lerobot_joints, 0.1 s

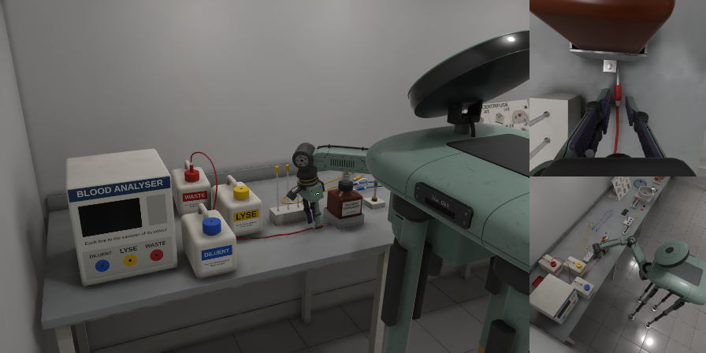R joints 45 100 -90 95 92 -98 136, 764 -25 839, 1 -21 -98, -100 -6 0, 25. Torso joints 598. Base. Camera -500 681 1565, 86 -35 -37, -38 -93 0
{"j1.pos": 45.0, "j2.pos": 100.0, "j3.pos": -90.1, "j4.pos": 94.7, "j5.pos": 91.7, "j6.pos": -97.9, "j7.pos": 135.8, "grip.pos": 21, "t1.pos": 597.8, "forward.pos": 0.0, "left.pos": 0.0, "turn_left.pos": 0.0}

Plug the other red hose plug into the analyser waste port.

{"j1.pos": 45.0, "j2.pos": 98.8, "j3.pos": -91.0, "j4.pos": 95.1, "j5.pos": 90.4, "j6.pos": -97.0, "j7.pos": 136.2, "grip.pos": 21, "t1.pos": 597.9, "forward.pos": 0.0, "left.pos": -0.2, "turn_left.pos": 0.0}
